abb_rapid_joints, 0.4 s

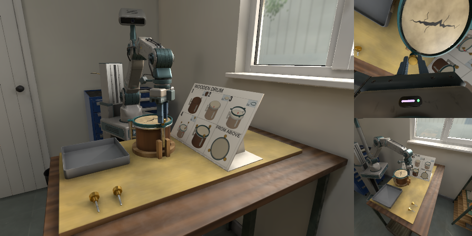R joints 24 38 -2 65 1 76 -43, 618 -259 1038, 0 -1 -100, -30 95 -1, 24. Torso joints 482. Base. Camera 1157 -790 1252, -64 72 -27, 75 66 0
MoveAbsJ [23.9,38.3,-1.6,65.4,0.7,76.0,-42.8], vmax, fine, tool0;
g_MoveTo 24.3;
Set_torso [482.3];
Set_base [0.0,0.0,0.0];

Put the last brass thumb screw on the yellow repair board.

MoveAbsJ [30.5,38.8,10.1,65.0,-6.7,76.5,-93.9], vmax, fine, tool0;
g_MoveTo 13.3;
